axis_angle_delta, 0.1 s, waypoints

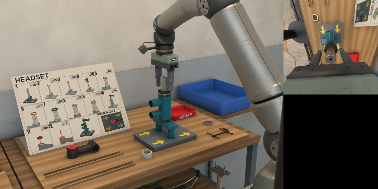R 588 -27 232, 0 0 -100, 100 0 0, 62. Camera -395 664 581, 82 -49 -30, -52 -85 -3

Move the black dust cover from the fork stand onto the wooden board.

position: 0.0 0.0 -1.2; rotation: 0.04 -0.36 0.93 0.3
